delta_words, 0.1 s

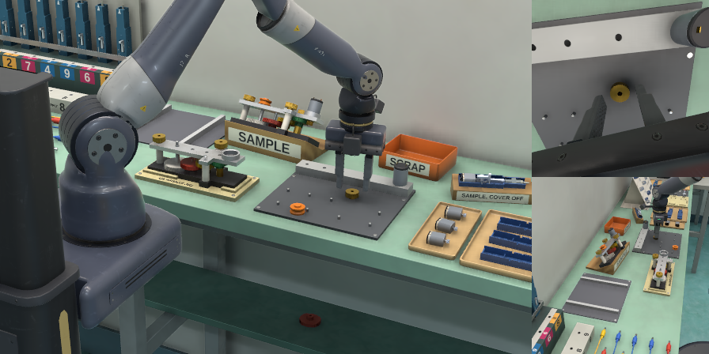R 183 748 1582, 0 100 0, 96 0 -27, 42. Base. Camera 782, 1 42 91, 100 -1 0

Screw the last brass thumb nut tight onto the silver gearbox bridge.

R down 13 away 1 B500500500
